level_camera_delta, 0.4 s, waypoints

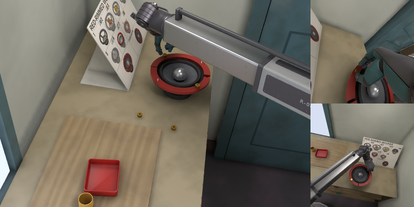R 98 927 1253, 1 100 0, 75 -1 66, 25, tips 15 28 122, 24 68 123, 6 67 123, -9 31 78, -18 32 70. Base. Camera 1059, 5 70 72, 100 -7 0

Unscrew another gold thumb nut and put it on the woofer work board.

R501517500500500500499t500501500i500499501m499499500r500500499l500500500 B500500500
